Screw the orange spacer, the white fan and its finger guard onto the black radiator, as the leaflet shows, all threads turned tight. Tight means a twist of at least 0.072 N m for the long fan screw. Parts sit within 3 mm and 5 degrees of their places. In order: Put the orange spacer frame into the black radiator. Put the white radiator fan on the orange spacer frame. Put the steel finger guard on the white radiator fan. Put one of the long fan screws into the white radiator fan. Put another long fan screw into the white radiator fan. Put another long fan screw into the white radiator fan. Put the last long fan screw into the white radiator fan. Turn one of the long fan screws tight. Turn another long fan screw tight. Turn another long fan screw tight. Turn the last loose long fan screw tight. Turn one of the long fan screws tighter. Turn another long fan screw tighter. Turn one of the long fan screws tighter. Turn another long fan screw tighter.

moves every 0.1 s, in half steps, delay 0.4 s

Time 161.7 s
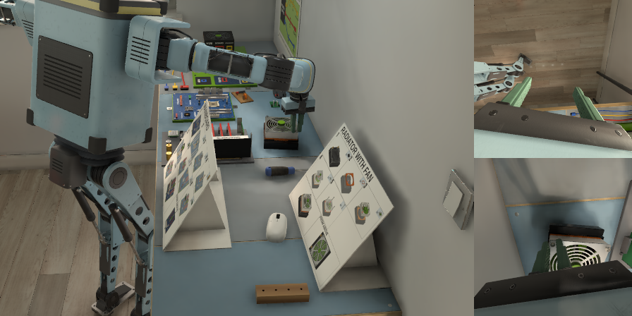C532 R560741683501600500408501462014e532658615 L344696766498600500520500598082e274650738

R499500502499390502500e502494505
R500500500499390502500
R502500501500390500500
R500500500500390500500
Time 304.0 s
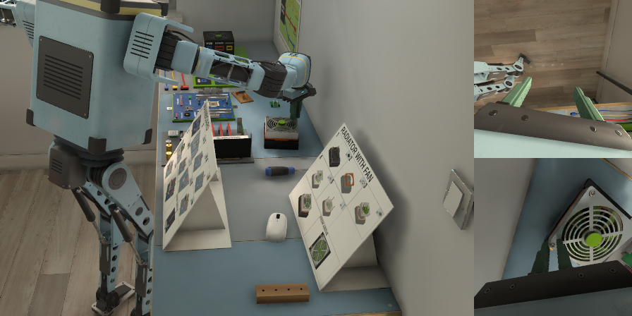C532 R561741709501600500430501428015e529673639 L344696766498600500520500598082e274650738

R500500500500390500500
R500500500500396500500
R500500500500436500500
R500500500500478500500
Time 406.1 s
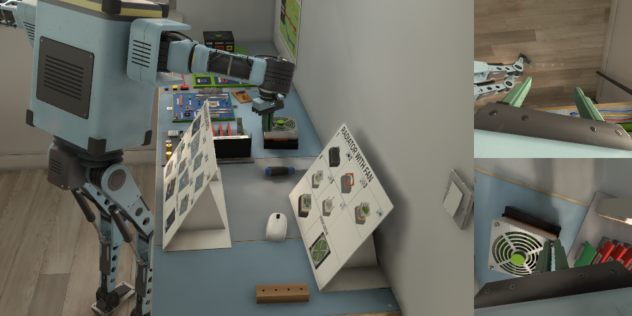C532 R533741683502600500419502441008e532658611 L344696766498600500520500598082e275651738

R496530492
hold
hold
R499530491499546504500
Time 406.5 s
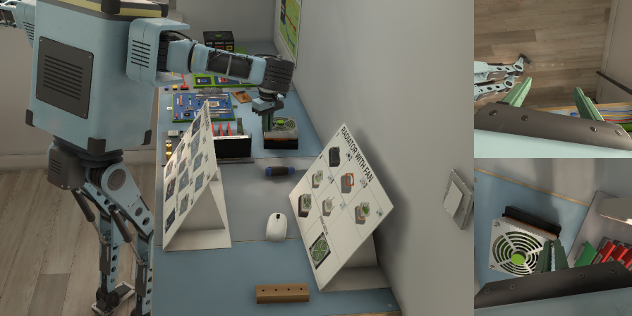C532 R533741683503600501419503441008e532657611 L344696766499600500520500598082e274651738

R501530492499594504500
R501530492499610502500
R500530494500612500500
R499530496500614500500e501508504
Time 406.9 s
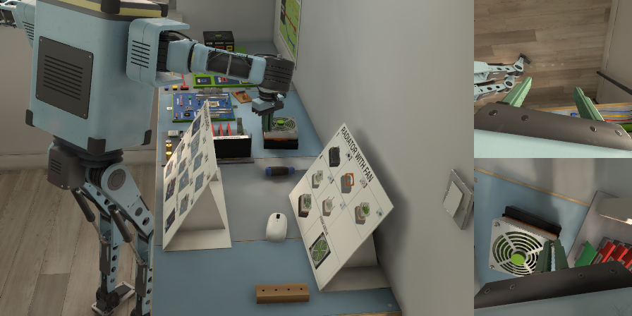C532 R533741683503600501417503444008e532657611 L344697766498600500520500598082e275651738

R499530496500612500500
R501530496500612500500
R503530497499606502500
R505530498497566501500
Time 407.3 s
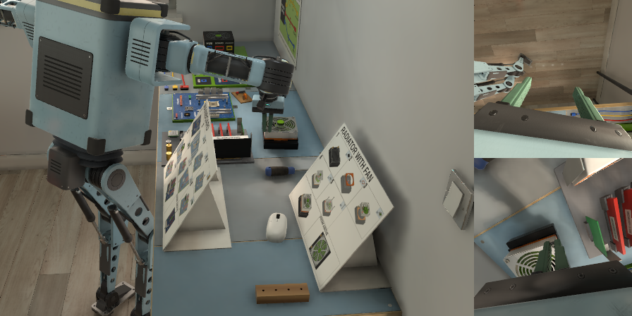C532 R533741682502600501403502522008e532659610 L344697766499600500520500598082e274651738

R506530496498526499500
hold
hold
R504504501500500500500
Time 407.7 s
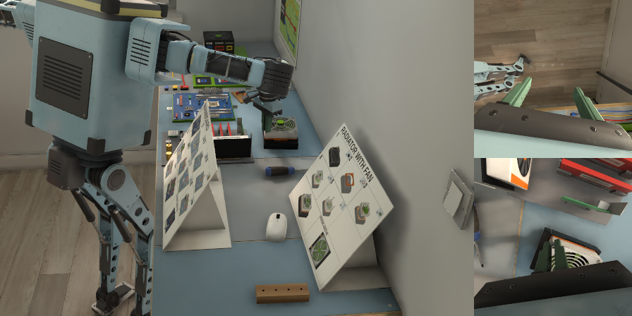C532 R533741683502600501445500584008e532659609 L344696766499600500520500598082e274651738

hold
hold
hold
R500500500500500500500
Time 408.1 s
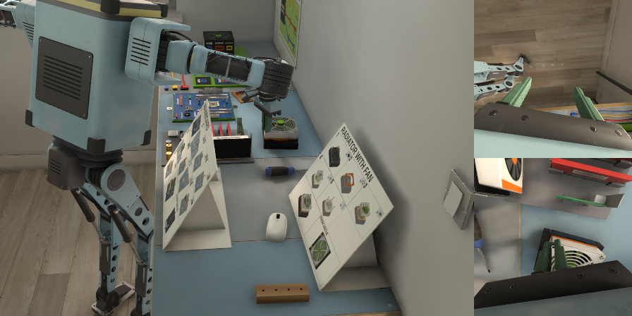C532 R533741683502600501450500586008e532659609 L344697766499600500520500598082e274651738

hold
hold
hold
hold
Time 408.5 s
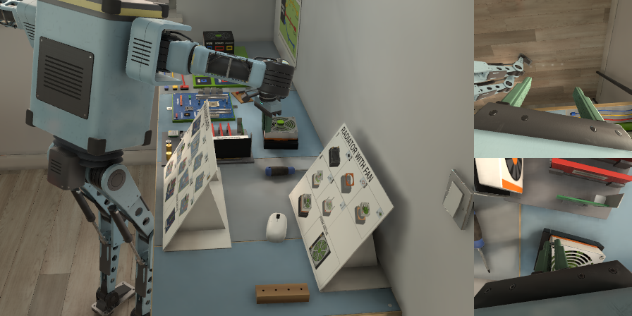C532 R533741683502600501450500586008e532660609 L344696766499600500520500598082e275652738

hold
hold
hold
hold
R500500500500500500510
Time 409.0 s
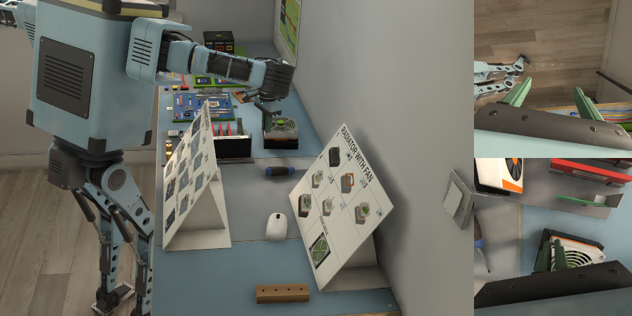C532 R533741683502600501450500586008e532659609 L344696766498600500520500598082e274652738

R500500500500500500506
hold
hold
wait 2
R501514496498544499486
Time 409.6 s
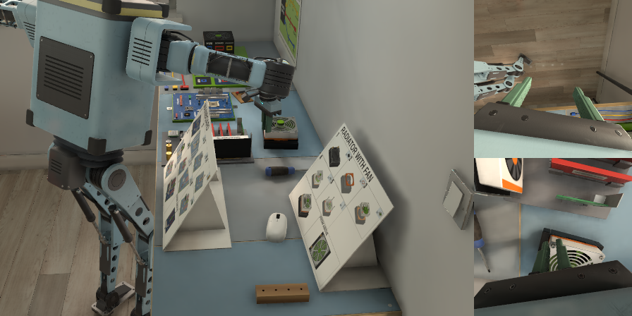C532 R533741683502600501450500586014e532659609 L344696766498600500520500598082e274651738

R502528494498590499500
R503530492500606500500
R503530492499610502500
R503530491497612501500e499510502
R501530490497614501500e501508504
R500530489499614502500e499510502
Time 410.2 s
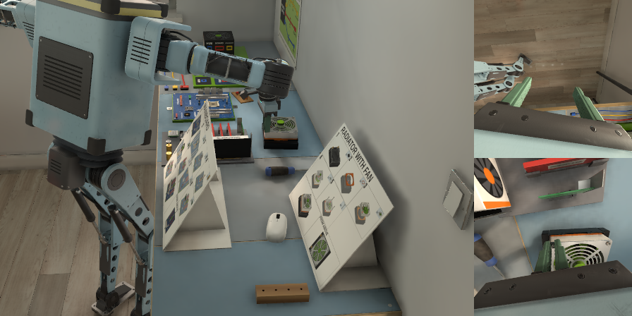C532 R533741683503600501489499599008e532660609 L344696766499600500520500598082e274651738

R497530490499606502500
R497530490497570501500
R496530492497528501500
hold
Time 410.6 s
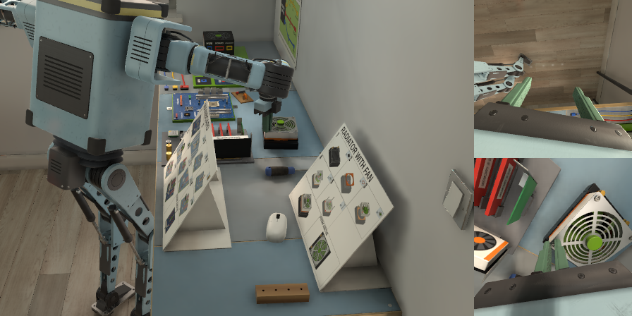C532 R533741683503600501567497574008e532661609 L344697766498600500520500598082e275651738

hold
R498518495497500503518
R499508497
R497504497
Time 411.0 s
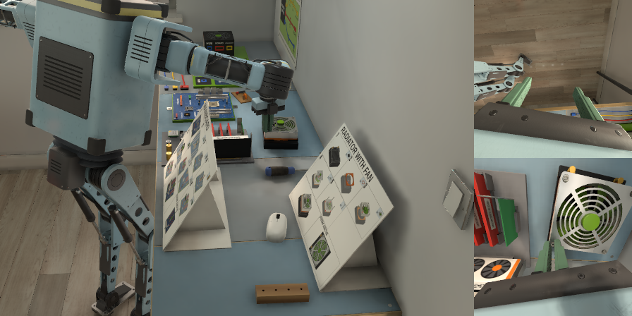C532 R534741683503600501591497541008e531661609 L344697766499600500520500598082e275651738

R496498499500492500500
R496496499500454500500
R500494500500414500500
R502492501500398500500
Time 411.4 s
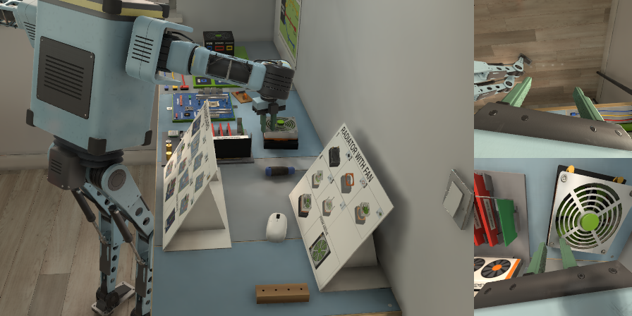C532 R534741683502600500591498541026e532662609 L345696767498600500520500598082e275652738

R502490501498394499500e502488501
R506490500497392501500e503488503
R513492500497394501500e501492503
R522496499500396500500e501494503
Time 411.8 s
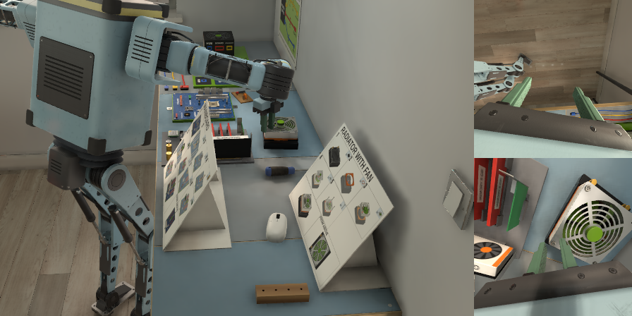C532 R534740683502600501565498576026e531661608 L344696766499600500520500598082e274652738

R525498500500396500500
R528504499498398499500
R529500502500398500500
R529502502500398500500
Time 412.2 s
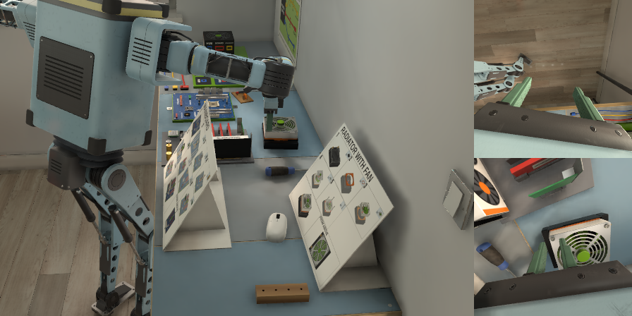C532 R536738683502600500491500600026e532659609 L344696766499600500520500598082e274652738

R529502502500398500500
R527500501500398500500e502494507
R527500501500398500500e502492507
R529500502501398498500
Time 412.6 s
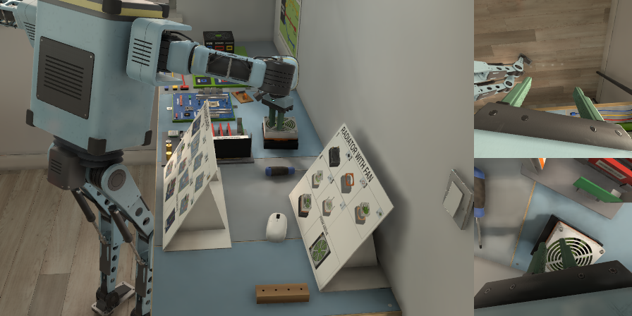C532 R542738683501600500424501565026e532659609 L344696766498600500520500598082e275652738

R530502500501398498500
R530502500500398500500
R527502501498398499500
R527500501498398499500
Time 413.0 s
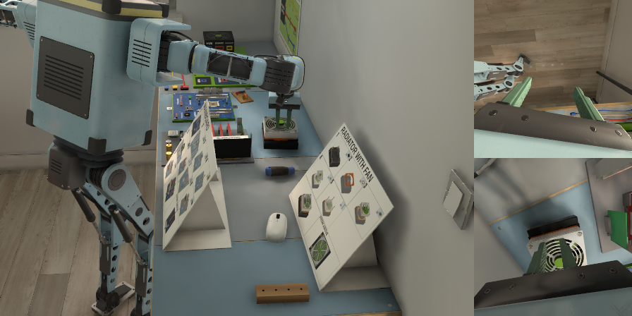C532 R548738683501600500400501493026e532658611 L344696766498600500520500598082e274651738

R527500501500398500500e503494510
R525502500500398500500
R521506501501396498500
R515510499501394498500
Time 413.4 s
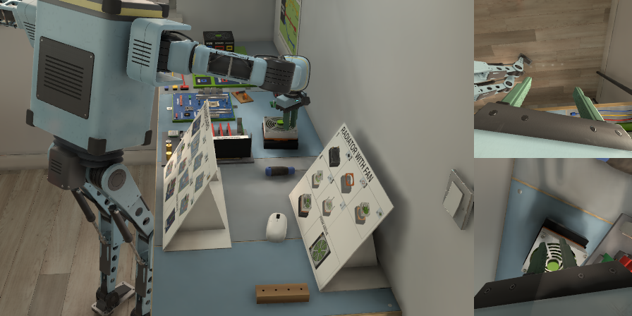C532 R554738684501600500433501425026e533658612 L344696766498600500520500598082e274651738

R509512499498392499500
R502512501498392499500
R500510500498392499500e501498504
R500506500500410500500e501494504
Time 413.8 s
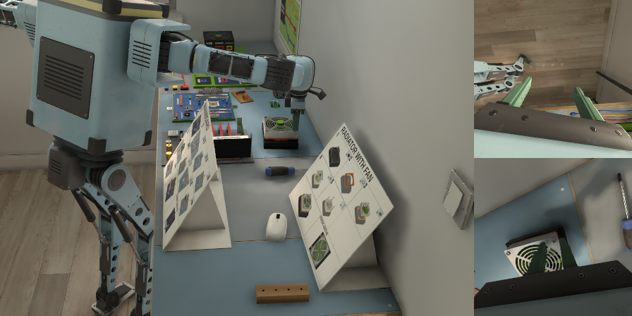C532 R559739684501600501505501400026e533658614 L344696766498600500520500598082e275652738

R500500500500452500500
hold
hold
hold
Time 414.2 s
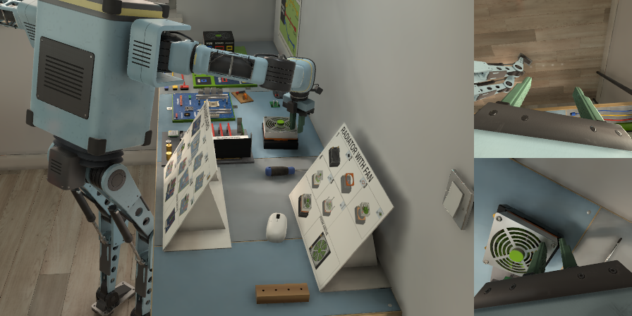C532 R560741684501600500575499434026e533659616 L344696766498600500520500598082e275652738

hold
R497502497500500500474
R495502496
R497504497
R499506497
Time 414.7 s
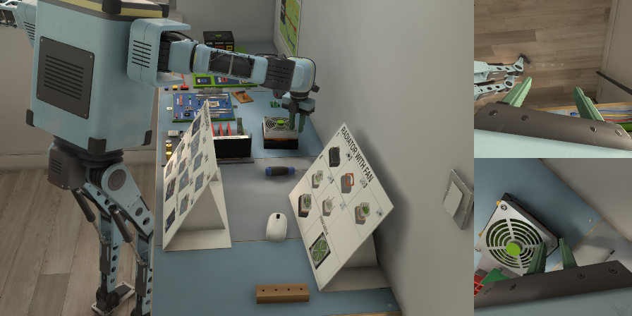C532 R560741684501600500583499444026e533658616 L344696766498600500520500598082e275651738

R499512497
R498518495
R498524495
R496530492
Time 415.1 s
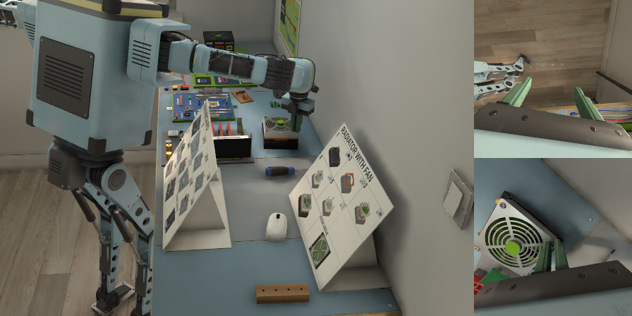C532 R560741683502600500583499444008e533658615 L344696766498600500520500598082e275651738

hold
R496532492
hold
hold
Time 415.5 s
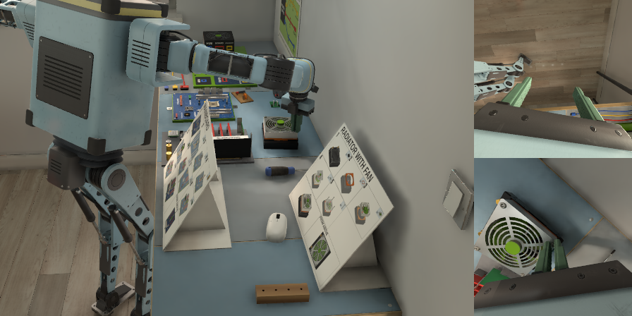C532 R560741683502600501583499444008e533658615 L344696766499600500520500598082e274651738

R498532493497546501500
R499532491499592504500
R499532491499610504500
R499532491499612504500
R499532491499610504500
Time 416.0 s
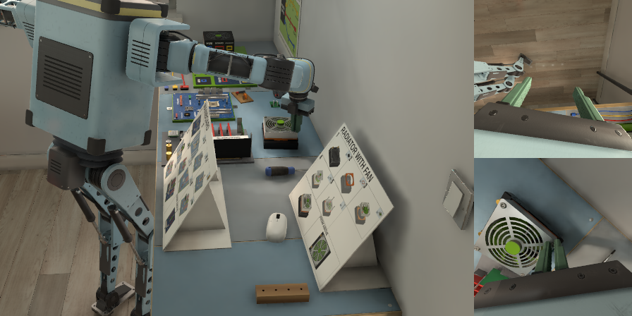C532 R560741683503600502581499441008e533659615 L344697766499600500520500598082e275651738

R499532491499612504500e500506506
R499532491497612503500
R498532493497604503500
R498532493497566501500
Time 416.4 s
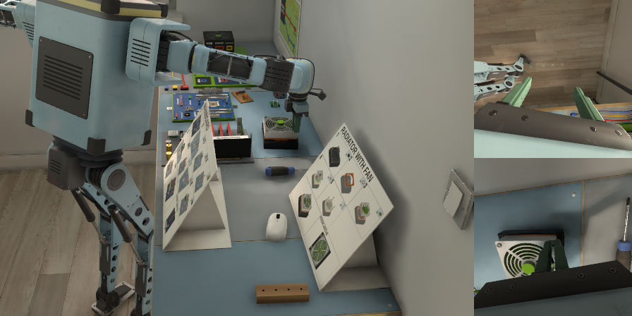C532 R560741683502600502513502401008e533659614 L344697766499600500520500598082e274651738

hold
hold
hold
R504504501500500500500
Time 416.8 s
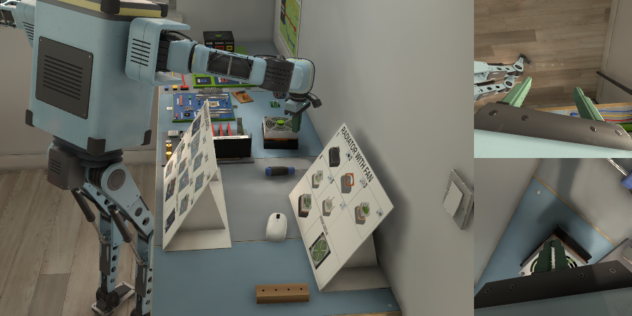C532 R560741683502600501441502420008e533659615 L344697766499600500520500598082e274651738

hold
hold
hold
R500500500500500500500
hold
